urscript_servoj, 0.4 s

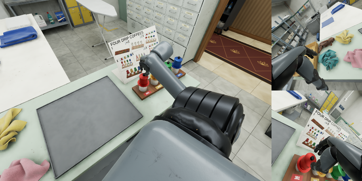R joints -23 31 27 132 25 -82 27, 386 -515 188, 4 -2 -100, 85 -53 4, 36, tips 17 21 123, 26 73 125, 6 73 125, -13 40 67. L joints -13 64 41 131 67 -94 28, 430 466 363, 0 0 -100, -98 -19 1, 96, tips 17 13 122, 29 -106 123, 6 -107 125, -18 -107 121. Torso joints 769. Base. Head -52 50. Camera 98 -60 659, 39 -50 -77, -79 -62 0
servoj([-0.3936, 0.5418, 0.4784, 2.3121, 0.4386, -1.4372, 0.4668]) # right
rq_move(161) # right
set_thumb([0.017, 0.021, 0.123]) # right
set_index([0.026, 0.073, 0.125]) # right
set_middle([0.006, 0.073, 0.125]) # right
set_ring([-0.013, 0.040, 0.067]) # right
servoj([-0.2281, 1.1202, 0.7076, 2.2852, 1.1645, -1.6385, 0.4845]) # left
rq_move(0) # left
set_thumb([0.017, 0.013, 0.122]) # left
set_index([0.029, -0.106, 0.123]) # left
set_middle([0.006, -0.107, 0.125]) # left
set_ring([-0.018, -0.107, 0.121]) # left
set_torso([0.769])
set_base([0.000, 0.000, 0.0000])
set_head([-0.9058, 0.8807])

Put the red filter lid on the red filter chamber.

servoj([-0.4506, 0.5502, 0.7127, 2.4731, 0.6394, -1.6238, 0.4231]) # right
rq_move(48) # right
set_thumb([0.017, 0.000, 0.123]) # right
set_index([0.027, 0.094, 0.125]) # right
set_middle([0.006, 0.094, 0.125]) # right
set_ring([-0.013, 0.041, 0.067]) # right
servoj([-0.2271, 1.1213, 0.7072, 2.2839, 1.1652, -1.6385, 0.4847]) # left
set_base([0.000, 0.000, -0.0001])
